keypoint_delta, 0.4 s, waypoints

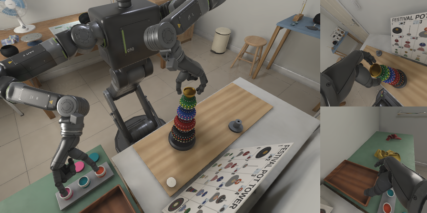R -245 518 184, 46 77 -44, -71 2 -71, 58, tips 15 -3 124, 15 97 125, 6 44 74, -10 41 66, -21 39 59. L 104 402 457, 0 100 0, -99 0 -12, 54, tips 15 -12 125, 24 -81 126, 6 -82 126, -10 -40 66, -22 -39 60. Base. Camera 1515, 0 73 68, 100 1 0

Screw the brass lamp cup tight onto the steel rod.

R501499501502500503496500497t500500500i500500500m500500500r500500500l500500500 L501500502500499499500500500t500500500i500500500r500500500l500500500 B500500500
